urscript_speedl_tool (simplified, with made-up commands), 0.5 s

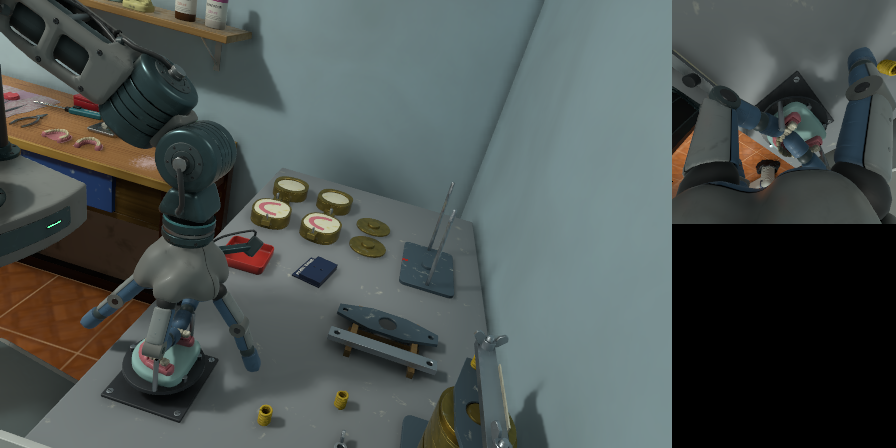R -113 467 479, -1 100 -9, -11 -9 -99, 5, tips 0 -12 127, 105 0 152, 0 13 126, -113 0 147. Camera 504, 10 45 88, 98 -22 0

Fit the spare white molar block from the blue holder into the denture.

speedl(in_tool([0.001, 0.002, -0.043, 0.00, 0.00, 0.00]), a=5)
rq_move(230)
set_thumb([0.000, -0.013, 0.001])
set_index([0.011, 0.000, -0.006])
set_middle([0.000, 0.013, 0.000])
set_ring([-0.006, 0.000, -0.004])
